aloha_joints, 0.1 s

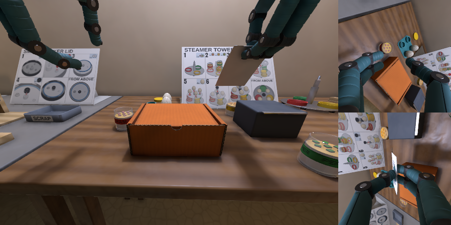R joints 99 68 -63 133 69 -91 -93, 460 -147 208, 62 0 -79, -79 -1 -62, 0, tips 0 -5 144, 12 6 146, -12 6 145. L joints 76 57 -36 144 -124 113 53, 431 160 209, 71 0 -70, 61 -50 62, 42, tips 0 30 146, 12 -29 146, -12 -29 146. Torso joints 469. Base. Head 2 21. Camera 200 3 178, 93 3 -36, 3 -100 0
[1.323, 1.000, -0.629, 2.510, -2.171, 1.968, 0.928, 0.33, 0.000, 0.030, 0.146, 0.012, -0.029, 0.146, -0.012, -0.029, 0.146, 1.733, 1.182, -1.100, 2.325, 1.210, -1.594, -1.617, 0.00, 0.000, -0.005, 0.144, 0.012, 0.006, 0.146, -0.012, 0.006, 0.145, 0.469, 0.000, 0.000, 0.000, 0.027, 0.366]

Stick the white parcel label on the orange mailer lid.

[1.322, 1.002, -0.627, 2.511, -2.170, 1.966, 0.927, 0.33, 0.000, 0.030, 0.146, 0.012, -0.028, 0.146, -0.012, -0.029, 0.146, 1.775, 0.966, -1.163, 2.307, 1.089, -1.685, -1.462, 0.00, 0.000, 0.025, 0.124, 0.012, -0.017, 0.132, -0.012, -0.016, 0.132, 0.469, 0.000, 0.000, 0.000, 0.028, 0.366]
